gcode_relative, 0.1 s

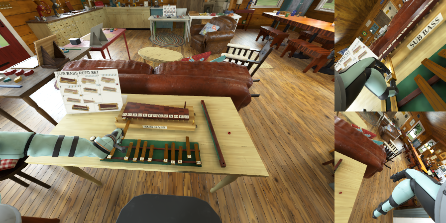R 451 -453 1309, 0 0 -100, 88 -48 0, 81, tips 13 -10 103, 18 89 104, 3 90 105. L 439 284 860, 22 2 -98, -97 -8 -22, 6, tips 14 -25 91, 15 -50 92, 5 -38 53. Base. Camera 103 4 1450, 69 4 -73, 6 -100 0

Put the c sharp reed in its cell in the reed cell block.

T2 G91 G1 X5.6 Y-0.3 Z-1.2 A0.0 B0.3 C0.5 S0.0
